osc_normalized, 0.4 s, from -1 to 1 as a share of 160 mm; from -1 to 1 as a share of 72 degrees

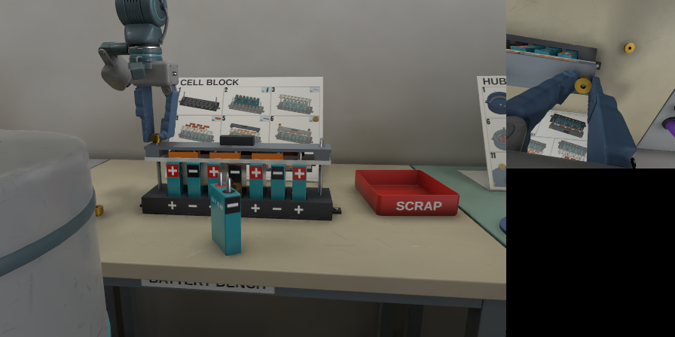R 489 -159 953, 0 0 -100, 37 93 0, 24. Base. Camera -311 -275 1079, 96 -11 -25, -12 -99 -1

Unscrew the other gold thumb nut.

[-0.064, -0.011, 0.001, 0.001, -0.002, 0.698, 1.00, 0.000, 0.000, 0.000]
